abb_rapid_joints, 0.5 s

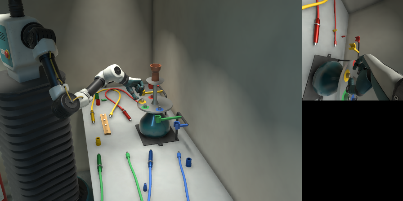R joints -16 42 124 8 -60 -8, 409 -412 213, 24 -55 -80, 91 41 0, 17, tips 17 23 107, 18 66 108, 6 45 67, -10 41 60, -22 40 54. Torso joints 432. Base. Camera -594 -1489 922, 64 63 -44, 71 -71 1
MoveAbsJ [-16.3,41.7,124.3,8.3,-60.4,-8.3], vmax, fine, tool0;
g_MoveTo 17.3;
Set_thumb [16.9,23.1,107.1];
Set_index [18.0,66.3,107.8];
Set_middle [6.3,44.5,66.9];
Set_ring [-10.0,40.8,59.8];
Set_little [-22.1,40.0,54.2];
Set_torso [431.7];
Set_base [0.0,0.0,0.0];

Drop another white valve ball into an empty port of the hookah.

MoveAbsJ [-22.4,33.6,127.2,17.8,-61.2,-9.2], vmax, fine, tool0;
g_MoveTo 13.3;
Set_thumb [17.0,26.5,106.7];
Set_index [17.0,67.3,107.8];
Set_middle [6.3,43.5,73.7];
Set_ring [-9.9,40.7,63.7];
Set_little [-21.0,38.4,58.3];
Set_base [0.0,0.1,0.0];
